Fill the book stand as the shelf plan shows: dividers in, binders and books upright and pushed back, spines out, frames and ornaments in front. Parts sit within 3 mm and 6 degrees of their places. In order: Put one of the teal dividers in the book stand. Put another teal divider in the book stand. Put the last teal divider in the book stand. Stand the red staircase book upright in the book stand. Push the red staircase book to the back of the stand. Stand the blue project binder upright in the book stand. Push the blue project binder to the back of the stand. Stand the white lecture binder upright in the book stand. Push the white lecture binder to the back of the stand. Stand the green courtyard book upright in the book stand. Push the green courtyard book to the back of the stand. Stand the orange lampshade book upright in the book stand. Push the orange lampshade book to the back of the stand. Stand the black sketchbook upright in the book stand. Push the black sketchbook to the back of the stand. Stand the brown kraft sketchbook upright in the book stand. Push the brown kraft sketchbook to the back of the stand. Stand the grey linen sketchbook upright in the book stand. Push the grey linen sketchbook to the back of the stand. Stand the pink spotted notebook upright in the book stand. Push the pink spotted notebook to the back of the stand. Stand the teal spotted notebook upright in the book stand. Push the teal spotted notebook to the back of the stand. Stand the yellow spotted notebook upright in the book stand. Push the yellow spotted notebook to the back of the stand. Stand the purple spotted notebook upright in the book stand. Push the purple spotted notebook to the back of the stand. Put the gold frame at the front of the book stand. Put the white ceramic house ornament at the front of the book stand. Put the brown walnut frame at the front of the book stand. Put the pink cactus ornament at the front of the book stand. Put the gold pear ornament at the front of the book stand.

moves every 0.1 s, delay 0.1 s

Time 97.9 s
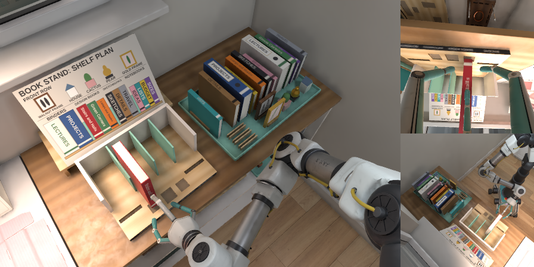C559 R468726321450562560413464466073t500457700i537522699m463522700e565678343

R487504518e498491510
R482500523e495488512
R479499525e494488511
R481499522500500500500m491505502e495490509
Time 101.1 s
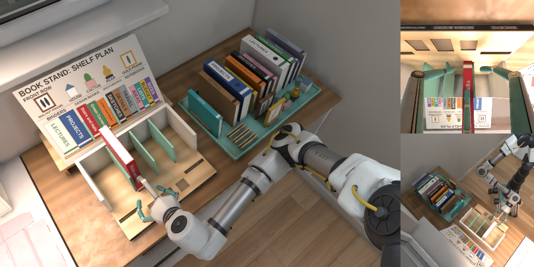C559 R455728337450562560414461469073t500457700i537522699m463521700e562673347

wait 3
R504498495
R509495491
R517484492499499498500m495504500
R524472498497497497500m502499499
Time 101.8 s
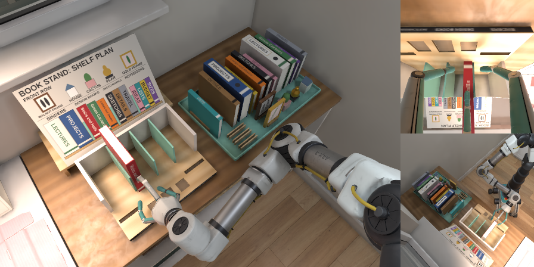C559 R457727335450563560414461468077t500457700i537522699m457525700e564673348

R531464514494495494500m505497499
R535463530491492492500m505497500e537435549
R535464543490491491500m503498500e542413554
R534467549490490490500
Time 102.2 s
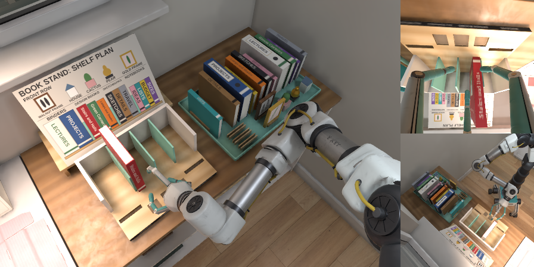C559 R468715343451571550413465465073t500457700i537522699m463522700e575654362

R531471552490490489500
R529474554490491489500
R527475556490492489500
R525476558491492490500
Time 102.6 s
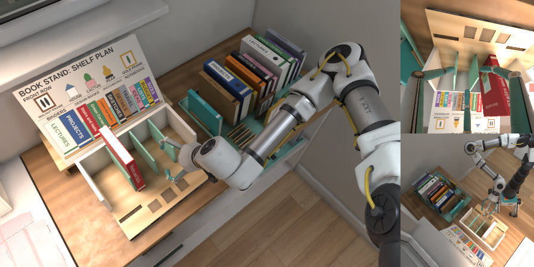C559 R479708361456582536413472459073t500457700i537522699m463522700e587616373

R523477560492492490500
R522478561493492490500
R520480562493493490500e507444490
R519481563494493491500e503460491
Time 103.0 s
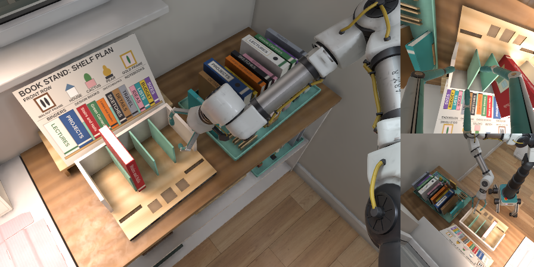C559 R486702379463589526414478453073t500457700i537522699m463522700e591593372

R518483563495494492500
R518484563496494492500
R519487562497494491500
R520489561497494491500
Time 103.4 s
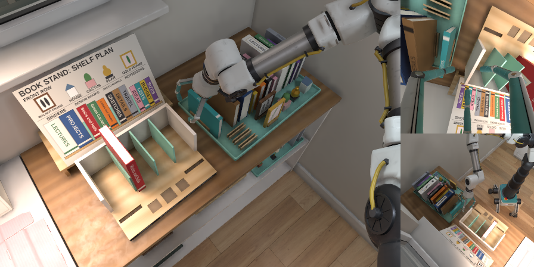C559 R492697402470594518416483448073t500457700i537522699m463522700e591581369

R520491561498494491500
R521492560498494492500
R522494560499494492500
R522496560499494492500
